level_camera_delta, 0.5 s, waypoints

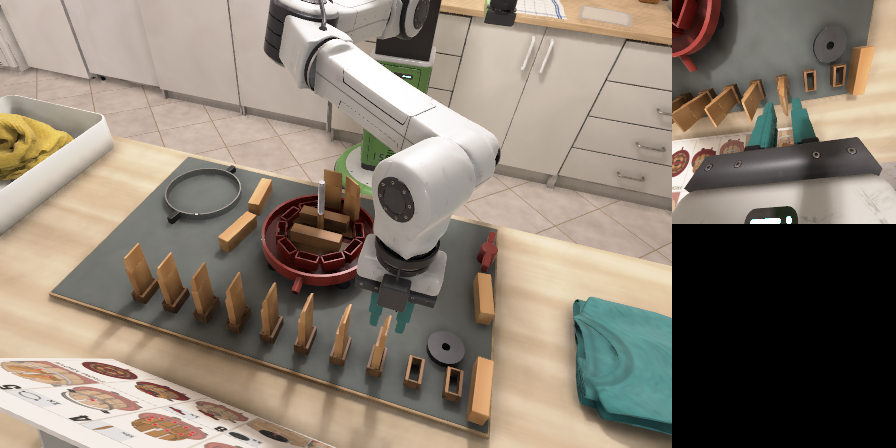R 94 472 321, 0 100 1, 95 0 -30, 24. Base. Camera 614, 3 69 72, 100 -5 0

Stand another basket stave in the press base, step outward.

R499531500499500500500 B500500500
